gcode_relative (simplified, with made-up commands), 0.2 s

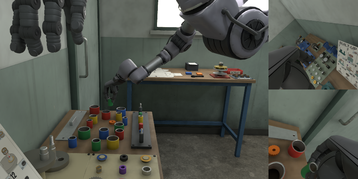R 284 -621 84, 2 -4 -100, 38 -92 4, 18, tips 15 31 124, 22 64 125, 5 63 125, -12 42 56, -28 39 52. L 679 184 465, 0 0 -100, -65 -76 0, 96, tips 15 12 123, 26 -105 124, 5 -106 125, -16 -106 122, -40 -102 103. Base. Camera 731 492 484, -45 -85 -27, -88 47 2

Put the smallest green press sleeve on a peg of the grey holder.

T1 G91 G1 X-26.1 Y35.8 Z4.6 A0.0 B0.2 C2.1 S3.5
T1 M100 (thumb) 0.5 1.0 -1.0
T1 M100 (ring) -0.1 1.0 -0.9
